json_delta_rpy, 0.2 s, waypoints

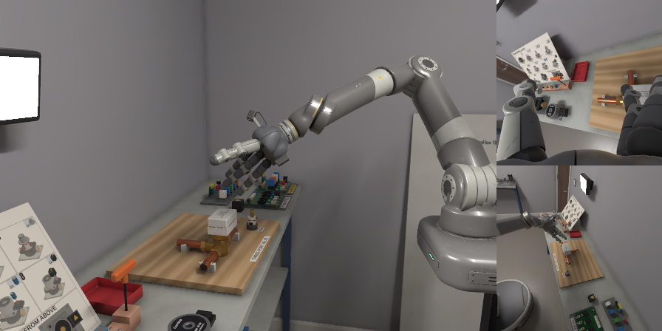R 667 65 1149, 80 34 -49, 4 -85 -52, 152, tips 0 -93 176, 30 125 157, 0 91 178, -30 125 157. Base. Camera 443 1036 1379, 16 -96 -21, -99 -16 -1

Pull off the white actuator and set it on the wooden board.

{"arm": {"position": {"x": -3.9, "y": -35.4, "z": -11.3}, "rotation": {"roll": -9.8, "pitch": -0.3, "yaw": -3.1}, "thumb": {"thumb_x": 0.0, "thumb_y": 0.4, "thumb_z": 0.2}, "index": {"index_x": 0.0, "index_y": 0.3, "index_z": -0.3}, "middle": {"middle_x": 0.0, "middle_y": -0.6, "middle_z": -0.2}}}
